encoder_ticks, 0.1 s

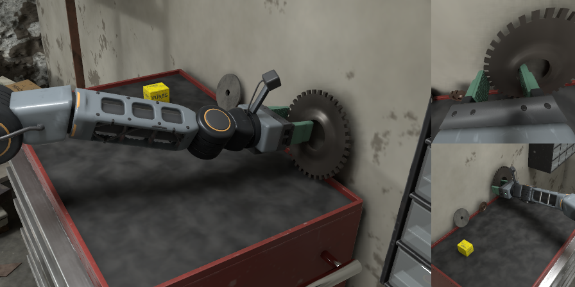R joints 15 70 36 114 16 62, 863 -164 86, 99 0 -17, 0 -100 0, 58. Torso joints 502. Camera 306 -772 525, 46 72 -52, 85 -52 2
2217,2846,2463,3350,2229,2753,58,502

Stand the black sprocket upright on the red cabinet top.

2215,2878,2401,3262,2218,2841,48,502
